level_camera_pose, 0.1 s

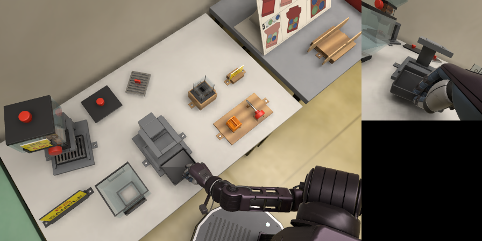R 16 992 186, -43 90 9, -46 -30 83, 0, tips 12 33 104, 21 43 105, 4 45 105, -9 36 47, -18 35 43. Base. Camera 1791, 0 93 37, 100 1 0
R504748296457590509454470583000t500500500i500500500m500500500r500500500l500500500 B500500500

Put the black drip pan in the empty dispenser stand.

R501749301457590509454470583000t502510497i496490496m501493496
